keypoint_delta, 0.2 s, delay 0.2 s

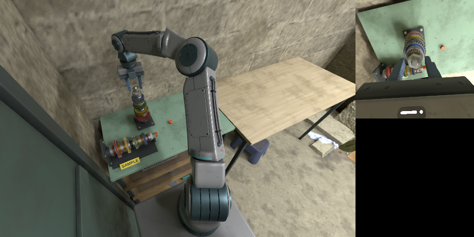R -218 469 619, 0 100 0, 94 0 34, 45. Camera 747, 0 75 66, 100 0 0

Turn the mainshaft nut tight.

R500500500503500493497500507
